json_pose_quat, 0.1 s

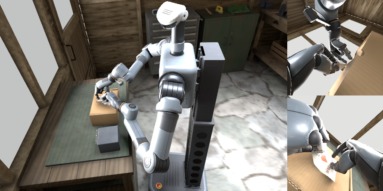R 512 -54 125, 24 8 -97, 91 34 26, 5, tips 17 32 122, 25 64 125, 6 44 75, -13 41 66. L 476 5 143, 84 -21 -50, -35 48 -80, 0, tips 15 -37 123, 24 -48 124, 6 -44 68, -13 -42 61. Base. Camera 72 878 893, 14 -77 -62, -99 -12 -7
{"right": {"position": [0.512, -0.054, 0.125], "rotation": [0.077, 0.567, 0.814, 0.106], "gripper": 0.005, "thumb": [0.017, 0.032, 0.122], "index": [0.025, 0.064, 0.125], "middle": [0.006, 0.044, 0.075], "ring": [-0.013, 0.041, 0.066]}, "left": {"position": [0.476, 0.005, 0.143], "rotation": [0.378, -0.391, 0.772, -0.330], "gripper": 0.000, "thumb": [0.015, -0.037, 0.123], "index": [0.024, -0.048, 0.124], "middle": [0.006, -0.044, 0.068], "ring": [-0.013, -0.042, 0.061]}, "base": [0.000, 0.000, 0.000]}

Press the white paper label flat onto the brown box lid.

{"right": {"position": [0.514, -0.055, 0.114], "rotation": [0.074, 0.568, 0.813, 0.102], "gripper": 0.010, "thumb": [0.017, 0.028, 0.124]}, "left": {"position": [0.478, 0.005, 0.141], "rotation": [0.376, -0.391, 0.773, -0.329], "thumb": [0.018, -0.043, 0.122], "index": [0.024, -0.046, 0.123], "ring": [-0.013, -0.042, 0.060]}, "base": [0.000, 0.000, 0.001]}
